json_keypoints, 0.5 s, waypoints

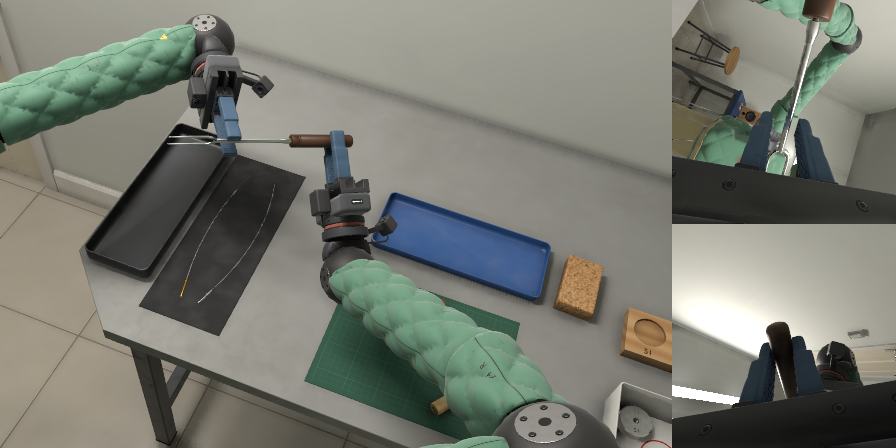R 835 -466 252, 82 29 49, 37 37 -85, 18. L 769 -323 282, -91 -41 -8, 1 -21 98, 24. Camera 55 -527 1018, 63 3 -78, 16 -98 9
{"right": {"points": [736.6, -500.9, 193.2, 828.3, -472.9, 268.0, 842.6, -458.8, 235.2]}, "left": {"points": [877.8, -272.8, 291.9, 769.2, -327.1, 303.3, 768.9, -318.0, 260.6]}}

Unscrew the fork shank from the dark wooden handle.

{"right": {"points": [736.3, -500.7, 193.4, 831.5, -469.3, 260.1, 839.0, -461.9, 243.0]}, "left": {"points": [819.5, -321.9, 394.5, 750.5, -332.6, 294.4, 785.4, -312.3, 277.7]}}
